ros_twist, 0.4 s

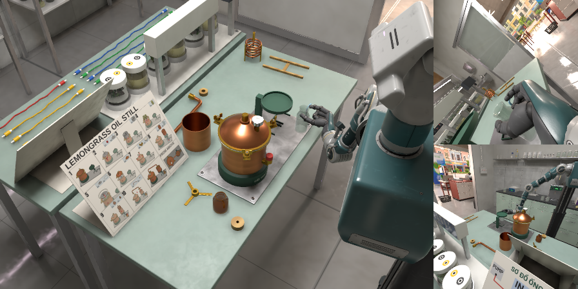R 303 -671 111, 96 -30 -2, -30 -96 0, 30, tips 15 16 124, 15 77 125, 7 43 74, -10 41 66, -21 39 59. Base. Camera 140 610 1250, 27 -63 -73, -92 -38 -1

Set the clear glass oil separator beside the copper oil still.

twist: {linear: {x: 0.021, y: -0.007, z: -0.001}, angular: {x: 0.00, y: 0.00, z: 0.00}}
gripper: {position: 0.030}
thumb: {thumb_x: 0.000, thumb_y: 0.000, thumb_z: 0.000}
index: {index_x: 0.000, index_y: 0.000, index_z: 0.000}
middle: {middle_x: 0.000, middle_y: 0.000, middle_z: 0.000}
ring: {ring_x: 0.000, ring_y: 0.000, ring_z: 0.000}
little: {little_x: 0.000, little_y: 0.000, little_z: 0.000}
cmd_vel: {linear: {x: 0.000, y: 0.000}, angular: {z: 0.000}}
